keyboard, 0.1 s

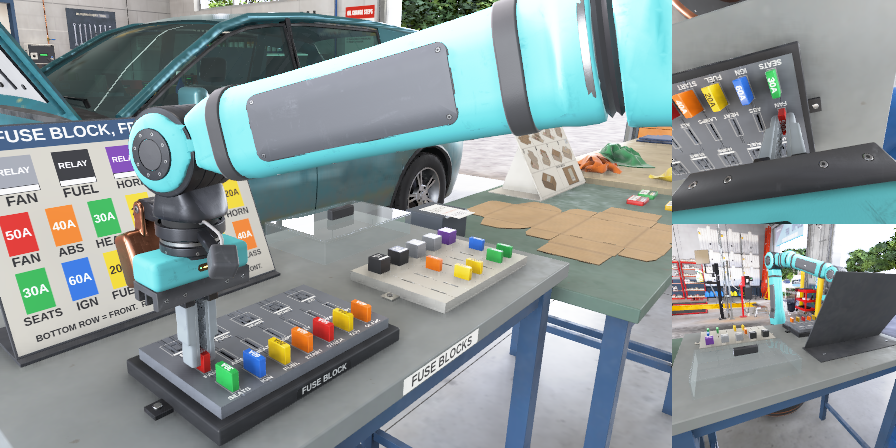R -147 301 518, 0 100 0, -68 0 -73, 8. Camera 354, 0 28 96, 100 -1 0

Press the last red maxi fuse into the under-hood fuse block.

> x8
